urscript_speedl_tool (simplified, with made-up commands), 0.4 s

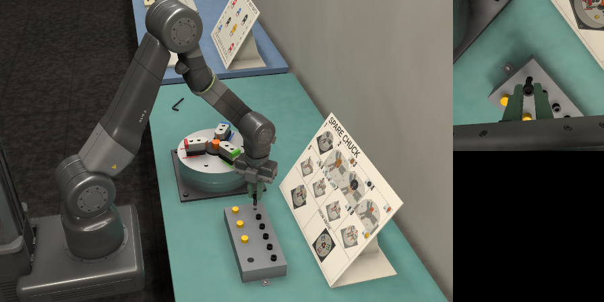R 80 950 1102, 0 100 0, 91 0 -43, 15. Base. Camera 1051, 0 59 81, 100 0 0

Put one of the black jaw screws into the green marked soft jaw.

speedl(in_tool([0.129, -0.143, -0.149, 0.00, 0.00, 0.00]), a=5)
rq_move(255)
set_base([0.000, 0.000, 0.000])
